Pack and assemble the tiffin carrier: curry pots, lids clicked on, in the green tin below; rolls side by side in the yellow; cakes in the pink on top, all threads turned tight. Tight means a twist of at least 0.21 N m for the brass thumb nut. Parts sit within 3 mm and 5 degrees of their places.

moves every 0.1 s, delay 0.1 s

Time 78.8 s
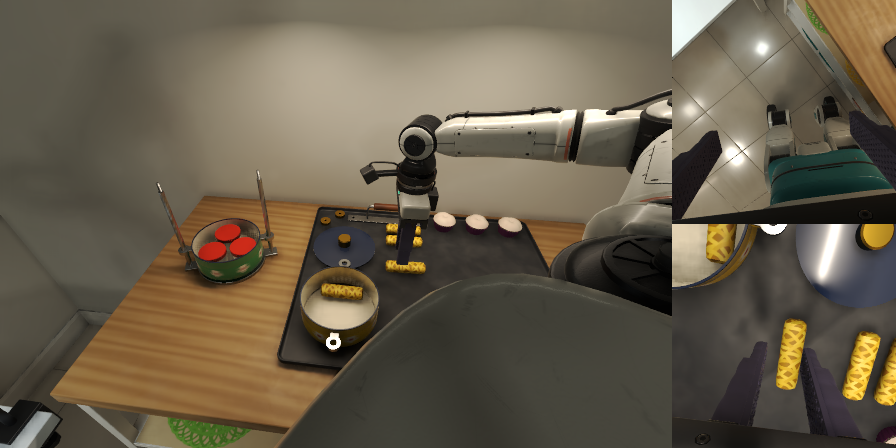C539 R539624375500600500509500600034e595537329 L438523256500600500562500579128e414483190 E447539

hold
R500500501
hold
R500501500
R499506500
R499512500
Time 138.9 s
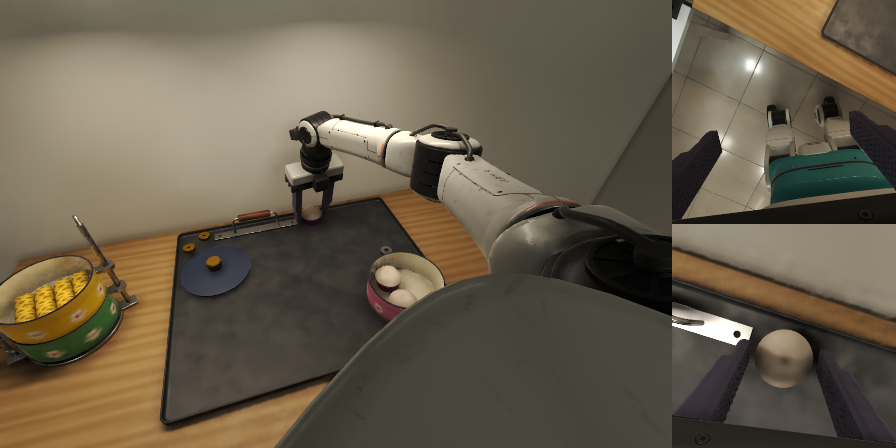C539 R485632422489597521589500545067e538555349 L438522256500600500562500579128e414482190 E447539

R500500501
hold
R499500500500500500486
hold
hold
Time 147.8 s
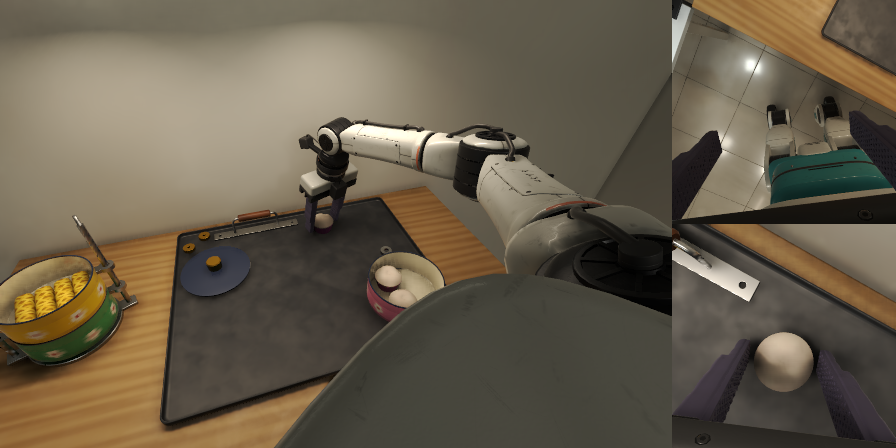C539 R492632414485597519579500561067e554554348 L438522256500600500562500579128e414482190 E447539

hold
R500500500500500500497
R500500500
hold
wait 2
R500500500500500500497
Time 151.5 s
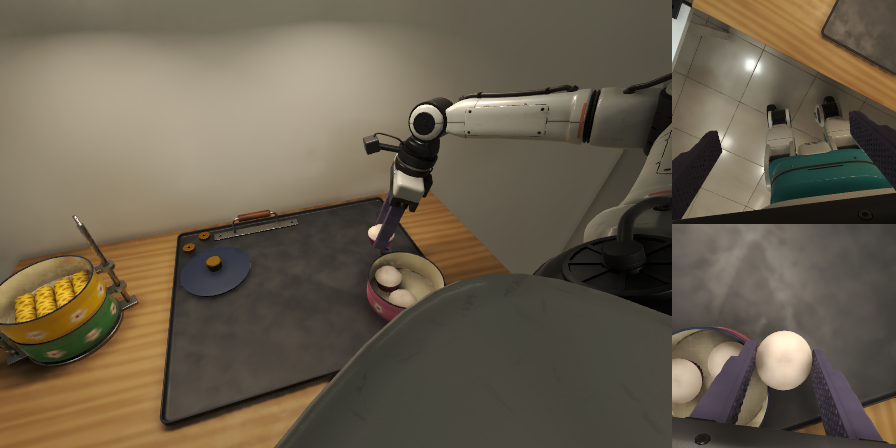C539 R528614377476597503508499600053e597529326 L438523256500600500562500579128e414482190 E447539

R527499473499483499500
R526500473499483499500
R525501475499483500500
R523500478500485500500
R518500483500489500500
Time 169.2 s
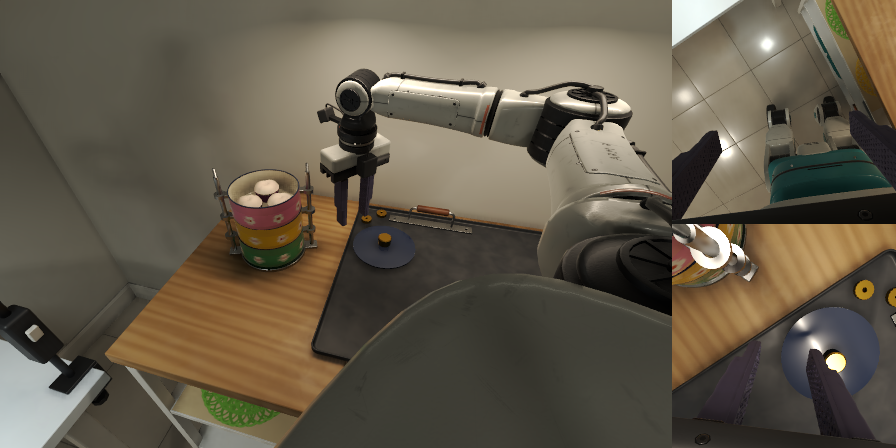C539 R515611390500600507590497544047e579540341 L438522256500600500562500579128e414482190 E447539

R537529510502526503500
R527521507501519502500
R517513504501512501500
R508506502
R503502500500501500500
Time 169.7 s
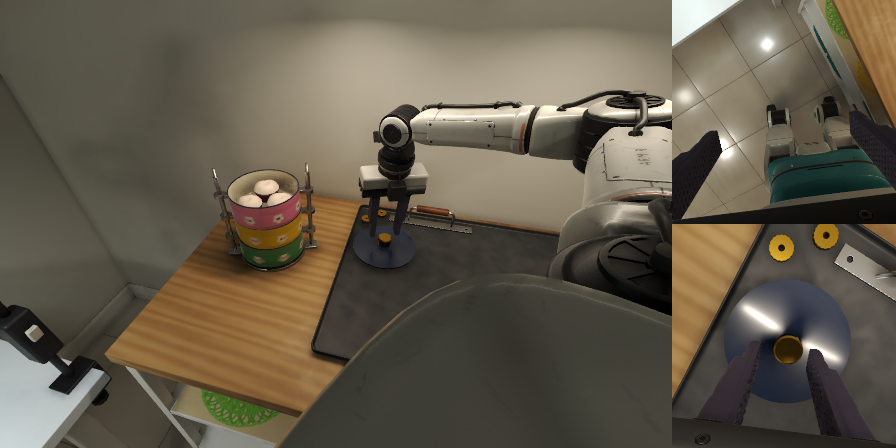C539 R531623394499599510600500508047e585539337 L438522256500600500562500579128e414482190 E447539

R500500500
hold
R499501500
R499508501
R499515501
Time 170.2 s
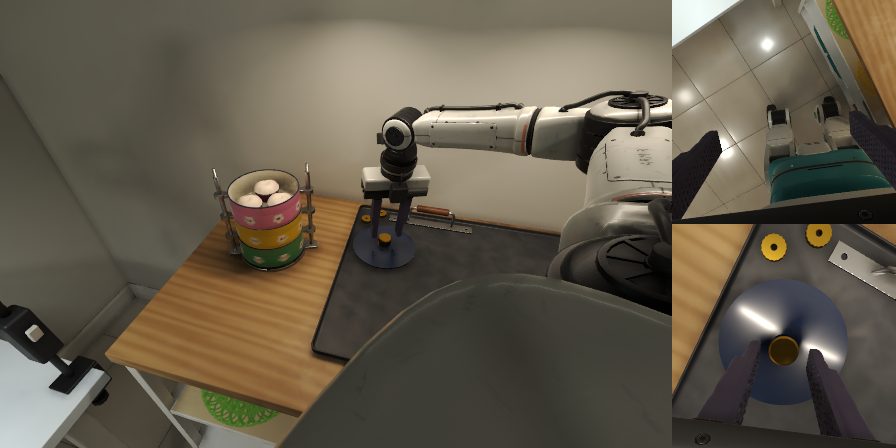C539 R531625394499599510600500508047e585539338 L438522256500600500562500579128e414482190 E447539

R499517501
R500515502
R500509501
hold
hold
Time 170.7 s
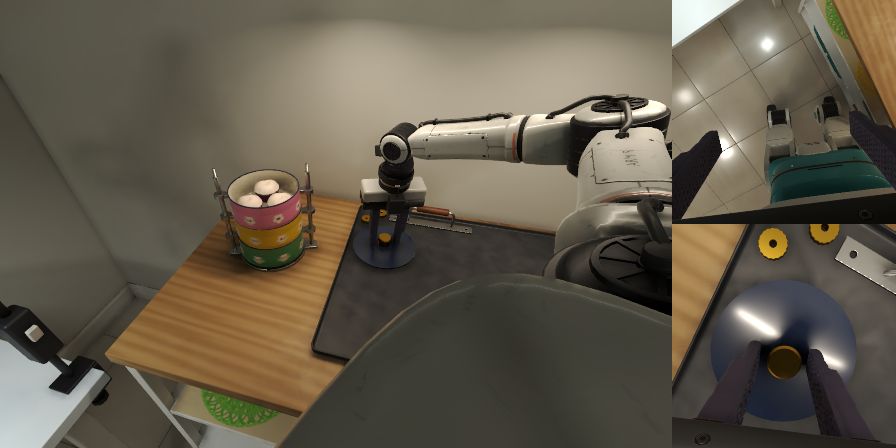C539 R530631394499600510600500508047e583540339 L438522256500600500562500579128e414482190 E447539

hold
R501500500500500500460
R501500500500500500460
R500500500500500500460
hold
hold
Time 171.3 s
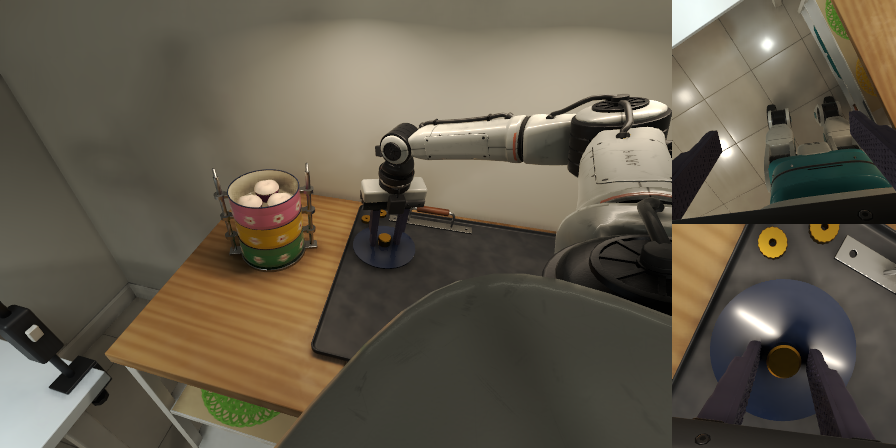C539 R531631394499599510600500508038e583540339 L438522256500600500562500579128e414482190 E447539

R500500500500500500469
hold
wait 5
R500491500
R499479500
R494465502
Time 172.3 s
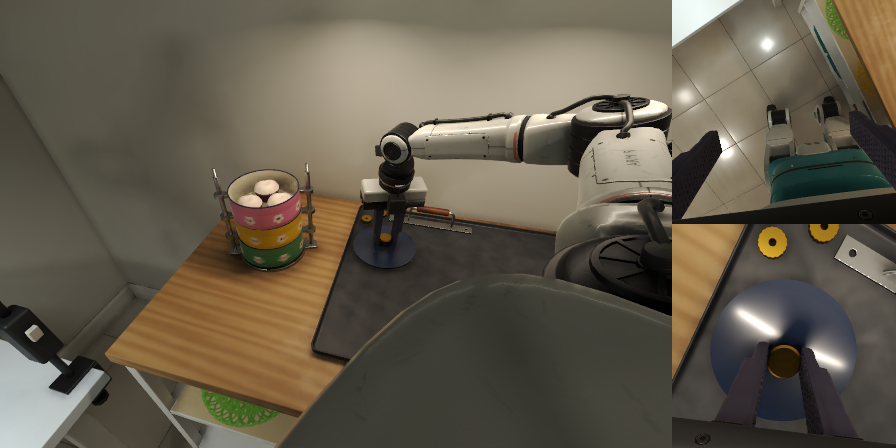C539 R531628394499600510600500508031e584540338 L438522256500600500562500579128e414482190 E447539

R490455503
R485451505
R481451506
R479452507
R478452507e479493512 Le500499500
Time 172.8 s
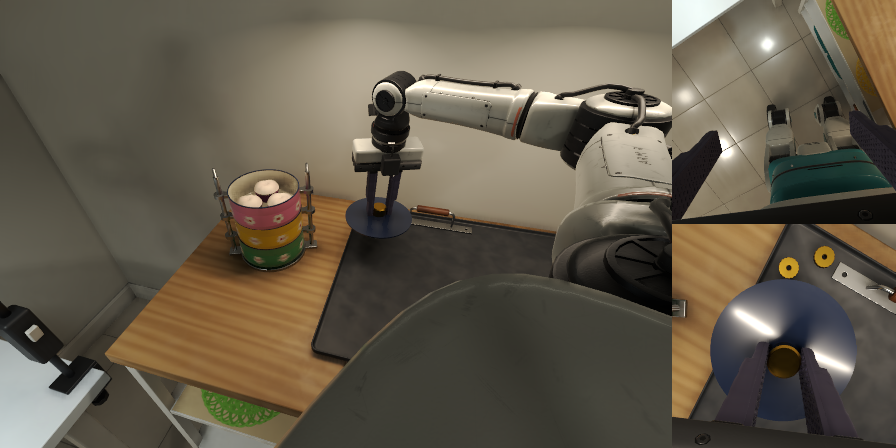C539 R523604397499600510600500508031e579539341 L438522256500600500562500579128e414482190 E447539

R478452506
R479451506
R479453506
R477454507500499500500
R471463506
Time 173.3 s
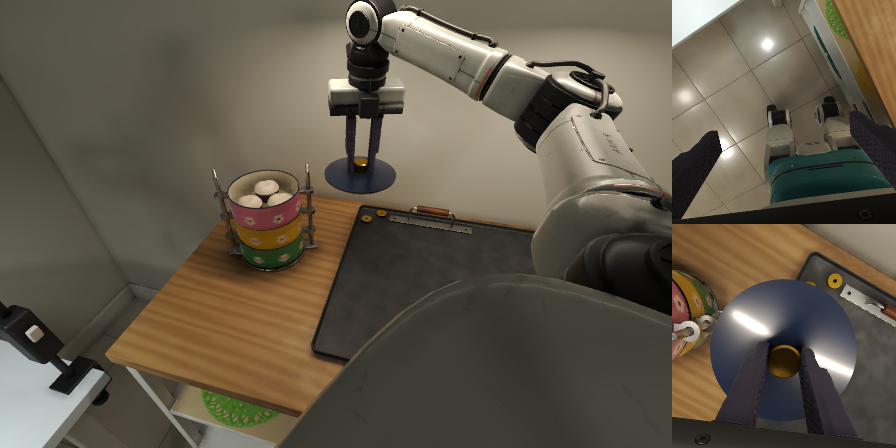C539 R512578400499600510600500508031e564533347 L438522256500600500562500579128e414482190 E447539

R464475505
R456486503
R449494499501499500500
R447497496e457490501
R448497493501499500500e457490498
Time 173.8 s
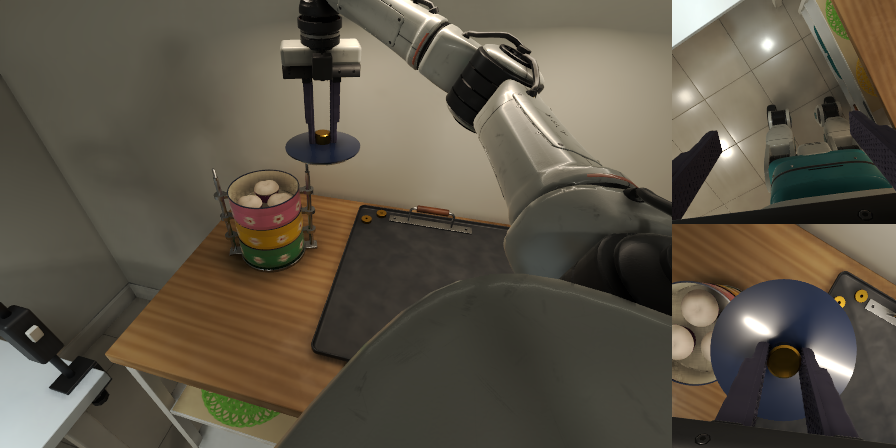C539 R489568401499600509600500510031e541528350 L438522256500600500562500579128e414482190 E447539

R449496489e459492495
R452498487
R463501489
R475508492500499501500
R488522496
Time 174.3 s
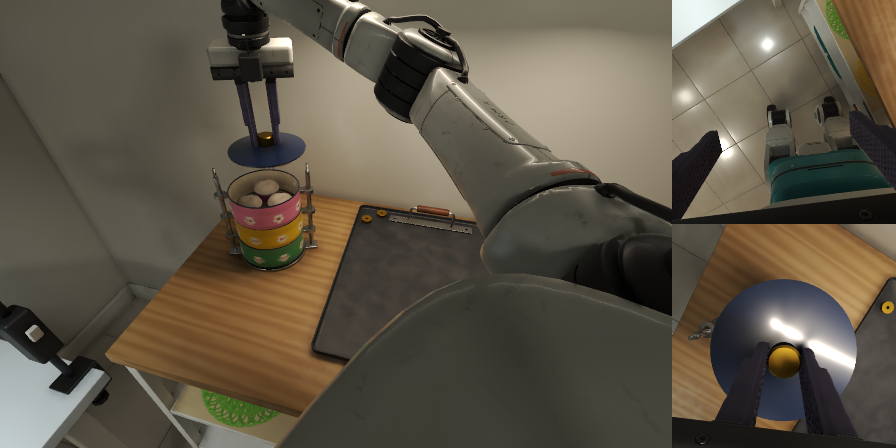C539 R465568396499600510599499510031e523526348 L438522256500600500562500579128e414482190 E447539

R496534498
R500533500500500500500
R501524500
R500512500
hold
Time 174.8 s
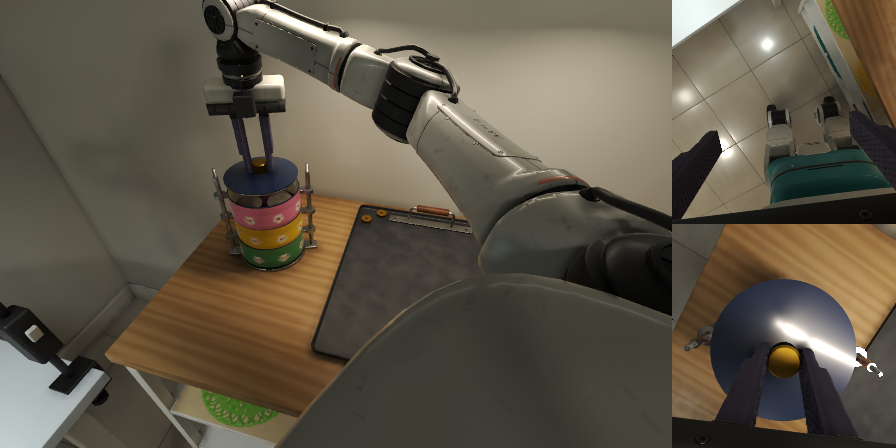C539 R463583395499600510599500511031e525533349 L438522256500600500562500579128e414482190 E447539

hold
R501499499
hold
hold
R501503500
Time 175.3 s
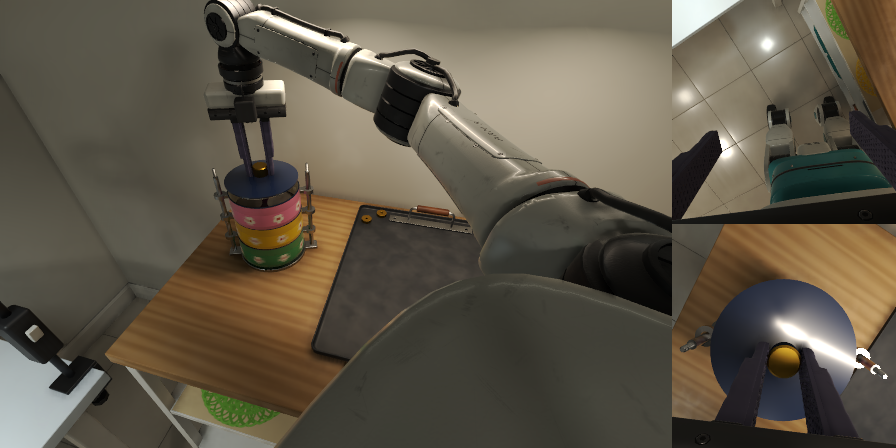C539 R463583395499600510599500511031e526533349 L438522256500600500562500579128e414482190 E447539

R501507500
R501508500
R501507500
R500507500
R500507500
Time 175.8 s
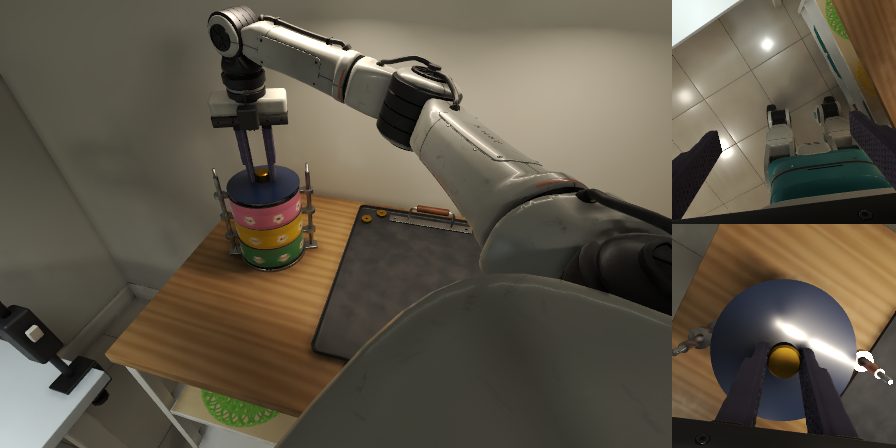C539 R463587396499600510599500511031e527535350 L438522256500600500562500579128e414482190 E447539

R500504500
hold
hold
R500501500500500500513
hold
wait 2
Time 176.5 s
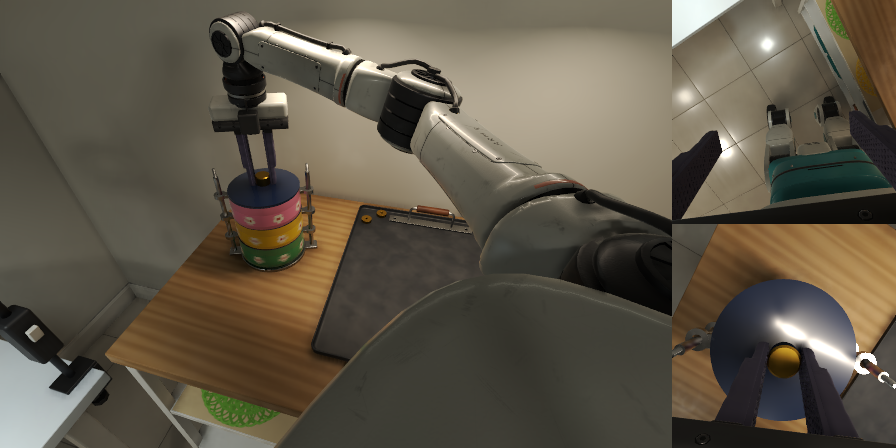C539 R463589396499600510599500511044e527536350 L438522256500600500562500579128e414482190 E447539

hold
hold
R500491500e498492500
R500481500
R501472500
R505471501500499500496
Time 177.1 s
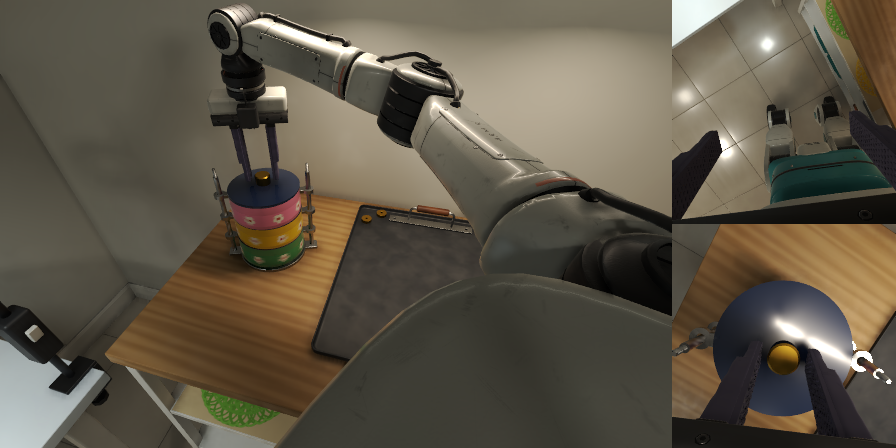C539 R464583396499600510599500511044e526532349 L438522256500600500562500579128e414482190 E447539

R515478503501495499500
R526488505502491498500
R538493508502487497500
R547494509502484497500
R551497509502483496500
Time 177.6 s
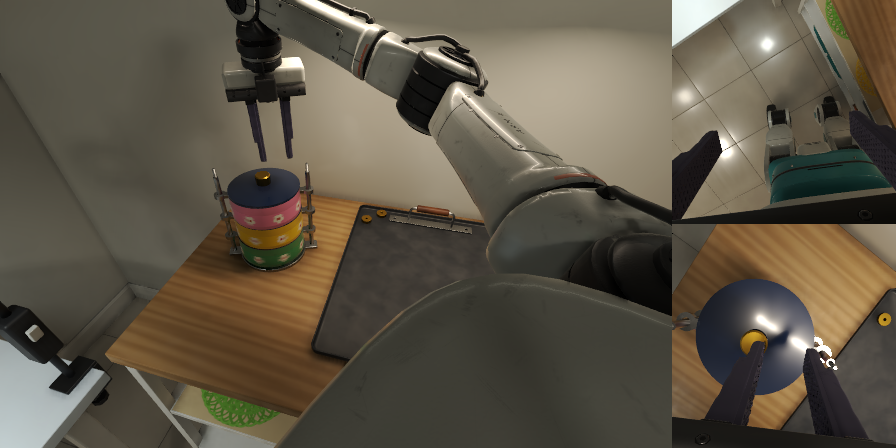C539 R477574398500599513596496527040e540530351 L438522256500600500562500579128e414482190 E447539

R552501510502483496500
R551508510501483496500
R550515510501483496500e541505494
R547521509502484496500
R545525508502485496500
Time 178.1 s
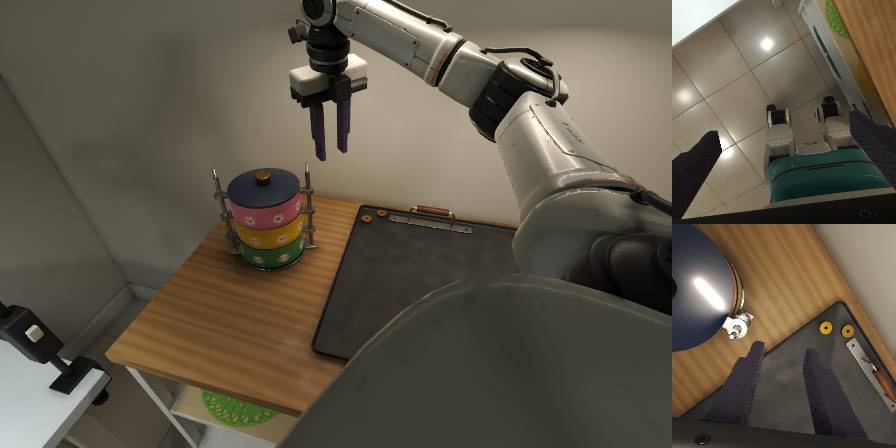C539 R505578403502599517582489556040e563534348 L438523256500600500562500579128e414482190 E447539

R545528508501486496500
R544529509501486496500
R544529509502486495500
R544529508502485495500
R543528508501485496500
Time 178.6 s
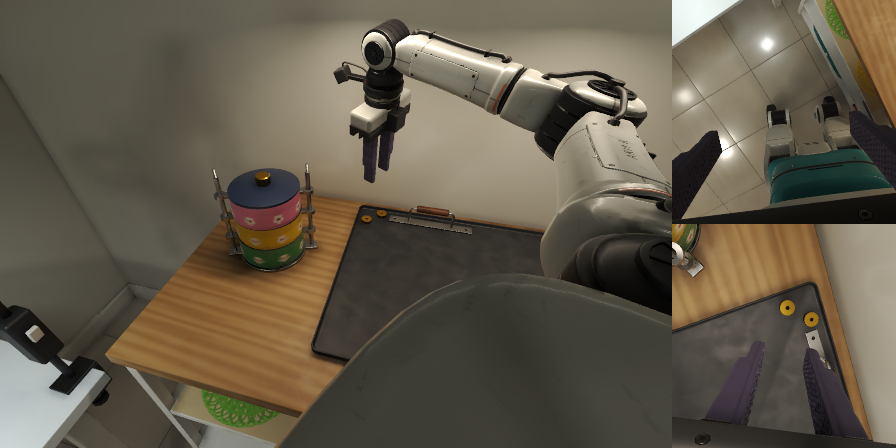C539 R529594408505598521563480576040e581538340 L438523256500600500562500579128e414482190 E447539

R543528508501486496500
R544529508501486495500
R544528509502486496500
R541526508502487496500
R537523507501488496500
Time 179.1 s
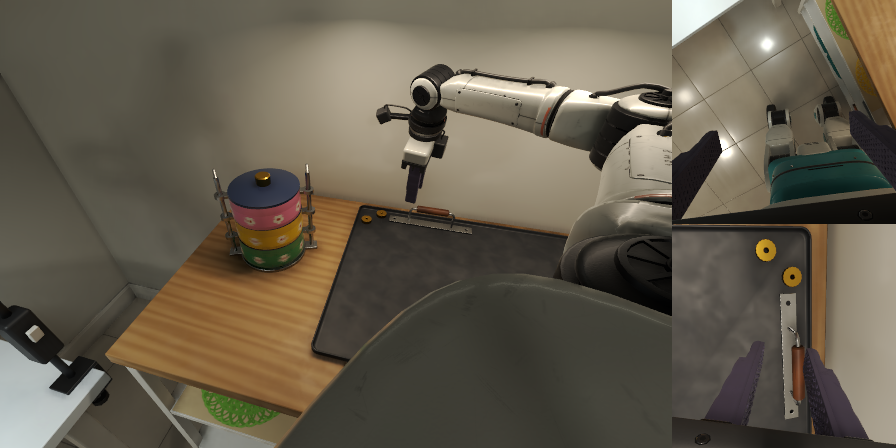C539 R553610412507597525538475589040e591537333 L438523256500600500562500579128e414482190 E447539

R527517505501491497500
R518511503501494498500
R508506502
hold
R500500500
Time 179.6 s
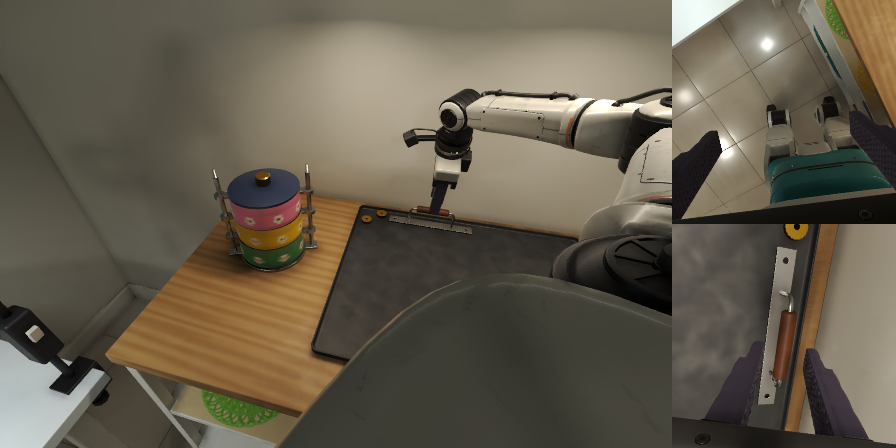C539 R564617414507596527526472593040e593537331 L438523256500600500562500579128e414482190 E447539

hold
R500500500
R499505502
R499512503
R499518505
R501520506
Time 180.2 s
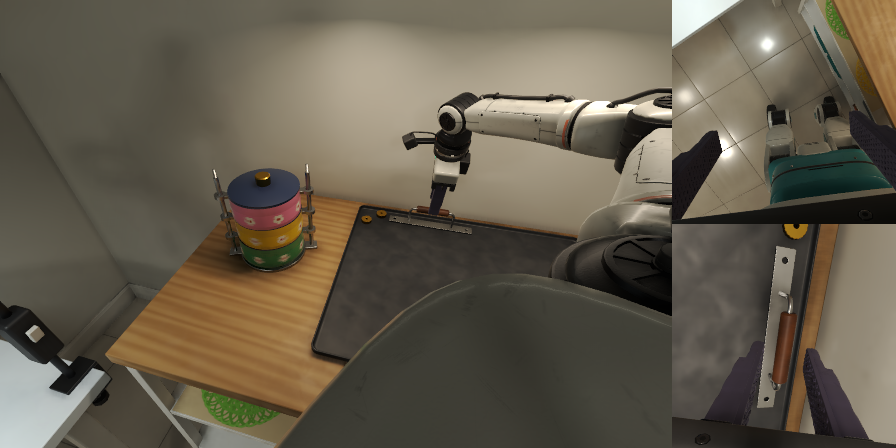C539 R563620415507596527526472593040e592537333 L438523256500600500562500579128e414482190 E447539

R501517505
R501512503
R501507502
hold
hold
